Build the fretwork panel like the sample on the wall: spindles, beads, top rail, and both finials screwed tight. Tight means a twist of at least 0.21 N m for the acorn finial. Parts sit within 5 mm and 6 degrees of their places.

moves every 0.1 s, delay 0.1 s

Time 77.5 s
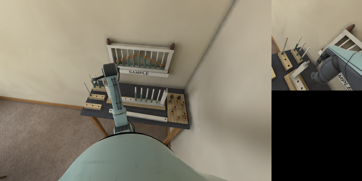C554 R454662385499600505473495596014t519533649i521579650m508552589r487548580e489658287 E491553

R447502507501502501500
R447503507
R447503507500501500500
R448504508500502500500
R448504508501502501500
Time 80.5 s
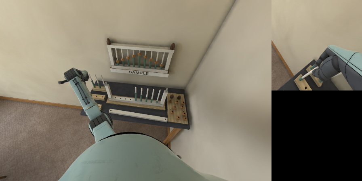C554 R400678392499600506478494597000t519543648i523566650m508552581r487548573e461645293 E491553

R500480500m500500496r500501497
R501477500
R502478499m500501497r500501497
R505483498
R514490495
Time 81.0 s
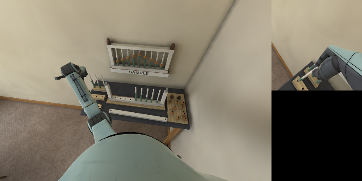C554 R400667392499600506478494597000t519543649i522566651m508553576r487550568e460643295 E491553

R523495491m500501500r500501499
R532497487
R539497484499501500500
R544497482
R548498481
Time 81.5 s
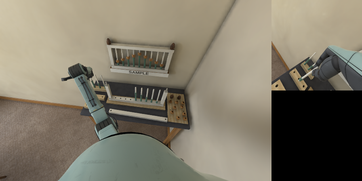C554 R416664385499600506478494597000t519543649i522566651m508554576r487551567e467650291 E491553

R548500479
R548500479
R545500483
R540501488
R534501495
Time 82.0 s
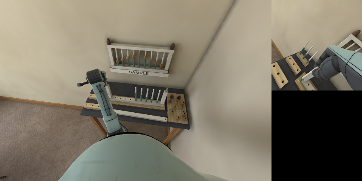C554 R442664375498600506478493597000t519543649i522566651m508554576r487551567e481660282 E491553

R528501501
R523501506
R518500511500500500500
R514499516
R511500519
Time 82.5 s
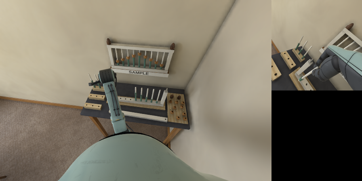C554 R456664378498600506478494597000t519543649i522566651m508554576r487551567e488662281 E491553

R508503517
R504506511
R501506505
R500504501
R500503500
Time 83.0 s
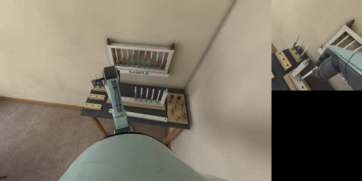C554 R458666384499600506478494597000t519543649i522566651m508554576r487551567e489660285 E491553

R500503500
R500502500
hold
hold
R500502501
R499505502
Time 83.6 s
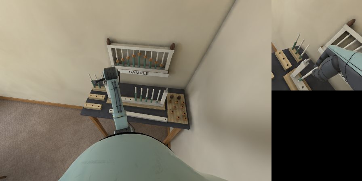C554 R458667384499600506478494597000t519543649i522566651m508554576r487551567e490660284 E491553

R499508501
R500509500
hold
R500501500
hold
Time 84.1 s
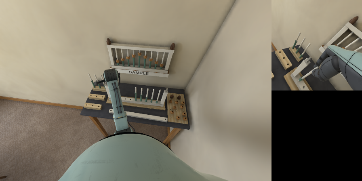C554 R458671385499600506478494597000t519543649i522566651m508554576r487551567e490661283 E491553

hold
R500505500
R500509499
R500510499
R500508499
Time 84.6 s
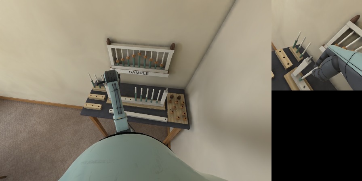C554 R458673385499600506478494597000t519543649i522566651m508554576r487551567e490661282 E491553

R500505499
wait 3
R500500500t501505499i501494498
R500501500t500501500i500499500
Rt500499500i500501500
hold
Rt500499500i500501500
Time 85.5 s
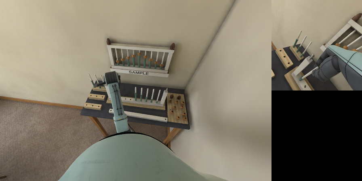C554 R458675384499600506478494597001t519541649i522568651m508554576r487551567e490662280 E491553

R500498500i500501500
R500486500t500495499i499505499m500500501r500500501
R499473502t501492500i499510499m500501504r500498506
R494470507t501491500i499511500m500498508r500497508
R487475514t500495500m500496507r500497508
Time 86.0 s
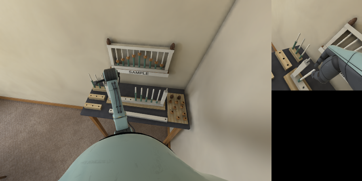C554 R457668385498600506478493597011t519535649i521575650m508555579r487550571e490661283 E491553

R477482525t500499500m500499507r500499506
R469487533m500500505r500500504
R465494538m500500503
R464502539m500500502
R465509536r500500501
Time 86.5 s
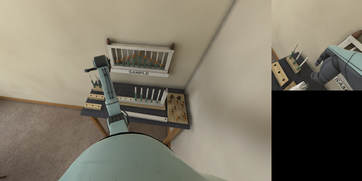C554 R442661401499600505478495597015t520532649i521580651m508552588r487548579e481649298 E491553

R468514531
R478517521
R489518511
R496512503
hold
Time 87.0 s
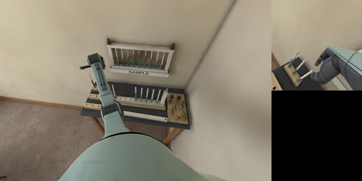C554 R430668413499600505478495597015t520532649i521580651m508552589r487548580e474639306 E491553

hold
R501501500
hold
hold
hold
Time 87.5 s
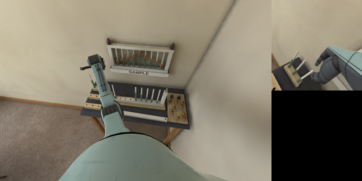C554 R430669413499600506478494597015t520532649i521580651m508552589r487548580e474640306 E491553

hold
hold
R500508501t500503500i500495500
R500515501t500505500i500493500
R500518500i501493500
R500517500t500504500i501493500
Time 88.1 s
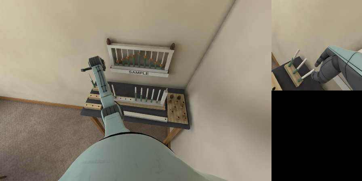C554 R430673413499600506478494597009t520536649i521575651m508552589r487548580e474641305 E491553

R500513500t500504500i501493500
R500507500t500504500i501493500
Rt500504500i501493500
Rt500504500i501494499
Rt500503499
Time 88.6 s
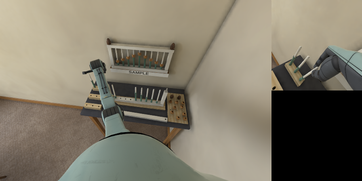C554 R430678413499600506478494597000t520540649i522566651m508552589r487548580e475642304 E491553

Rt500507498i501492497m500500497r500501497
Rt501511497i502489496m500500496r500500496
Rt501511497i501490496m500500496
Rt501512496i501489496m500500496r500500497
Rm500500496r500500497
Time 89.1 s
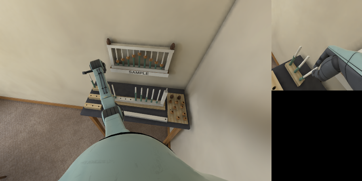C554 R430678413499600506478494597000t520541649i522565650m508552585r487548576e475642304 E491553

Rt501511497m500500496r500500497
Rm500500496r500501497
Rm500500496r500501497
hold
R499499500t502511497m500501498r500501497
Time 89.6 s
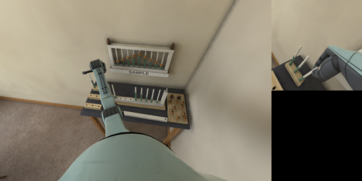C554 R430678413499600506478494597000t519541649i522565651m508552578r487549571e475642304 E491553

hold
hold
Rm500501499r500502499
R501497499
R501491499
R500484500
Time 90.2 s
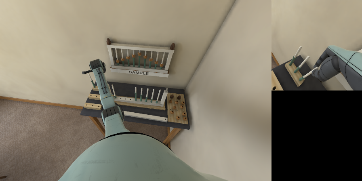C554 R430677413499600506478494597000t519541649i522565651m508554576r487552568e475642304 E491553

R499478501
R501477500
R504480500
R511488499
R520495497
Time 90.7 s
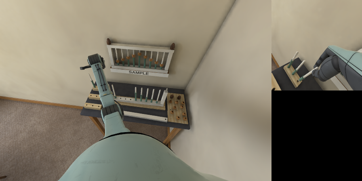C554 R431667413498600506478494597000t519541649i522565651m508554576r487552568e474640306 E491553

R529499493
R536498489
R537496486
R534495484
R530496480
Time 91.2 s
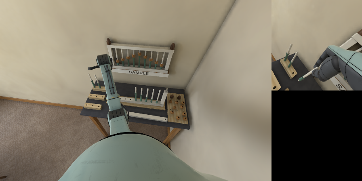C554 R447665409498600507478493597000t520541649i522565651m508554576r487552568e482646302 E491553

R529497474
R529498468
R527499464
R523501465
R518502470
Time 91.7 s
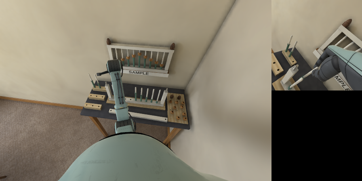C554 R463663394498600507478493597000t520541649i522565651m508554576r487552568e491656291 E491553

R512503479
R507506487
R504508493
R501506497
R500504499
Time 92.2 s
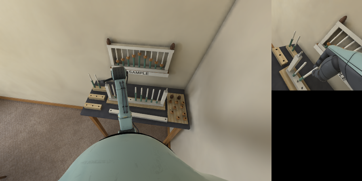C554 R470665383498600506478493597000t520541649i522565651m508554576r487552568e494661283 E491553

R500503500
R500502500
hold
hold
hold
R500504501
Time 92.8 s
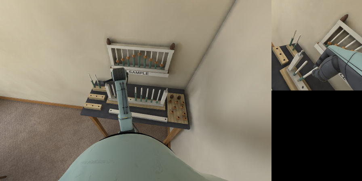C554 R470667383499600506478494597000t520541649i522565651m508554576r487552568e494662282 E491553

R500508501
R501509501
R501507500
R500504500
hold
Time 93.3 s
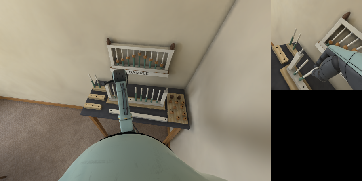C554 R470670383499600506478494597000t520541649i522565651m508554576r487552568e495662281 E491553

hold
R500505500
R499510500
R499511500
R499508500
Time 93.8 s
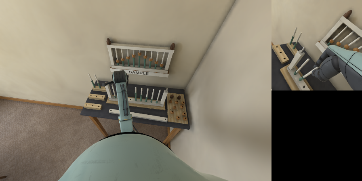C554 R470673383499600506478494597000t520541649i522565651m508554576r487552568e495663280 E491553

R500504500
hold
R500500500
hold
Rt502508498i501492498
R500501500t501503499i501497499
Rt500499500i500500499
Ri500501500
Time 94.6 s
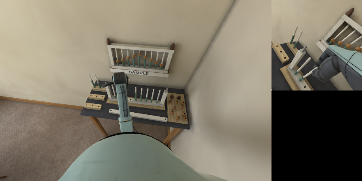C554 R469675383499600506478494597000t520541649i522566651m508554576r487552568e495663279 E491553

Rt500499500
Rt500499500i500501500
R500498500t500497500i500502499
R500484500t500494500i499508499m500499503r500498503
R499469501t500491500i498512500m500498505r500497507
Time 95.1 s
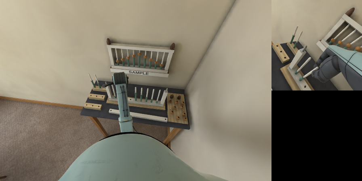C554 R469675383499600506478494597003t519538649i522567650m508554576r487552568e495663278 E491553

R495468503m500499509r500497508
R489475506t500497500m500501506r500499507
R478484514t500501500i500502500m500500503r500500505
R467491521t500502500m499500503r500500503
R459498526
